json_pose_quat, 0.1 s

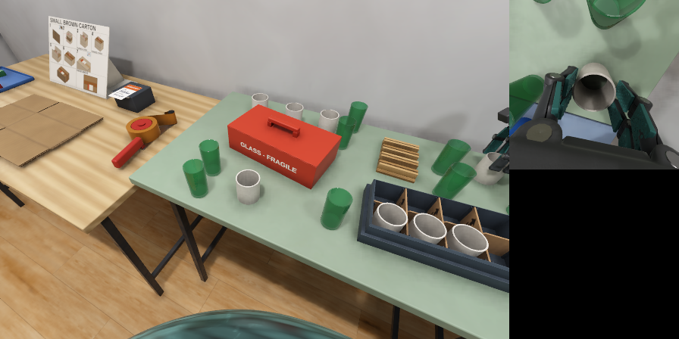R 748 -474 75, 0 0 -100, 99 -13 0, 58. Base. Camera 129 21 497, 69 19 -70, 26 -96 0
{"arm": {"position": [0.748, -0.474, 0.075], "rotation": [0.000, -0.752, -0.659, 0.000], "gripper": 0.058}, "base": [0.000, 0.000, 0.000]}

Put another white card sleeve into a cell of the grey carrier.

{"arm": {"position": [0.745, -0.473, 0.090]}}
